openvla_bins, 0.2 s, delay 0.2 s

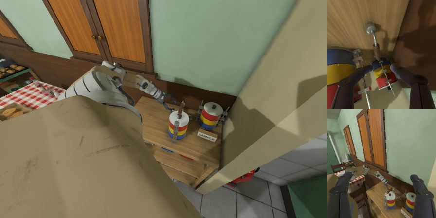R 218 -45 49, -46 -57 68, 89 -24 39, 126, tips 0 -74 146, 0 74 147. L 77 -27 828, 76 47 46, 33 -88 36, 39, tips 0 28 146, 0 -27 147. Base. Head 60 47. Camera 1487, 0 -68 -73

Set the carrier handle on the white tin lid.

128 128 128 128 128 128 255 128 128 128 128 128 128 130 130 129 128 128 128 79 128 128 128 128 128 128 128 128 128 128 128
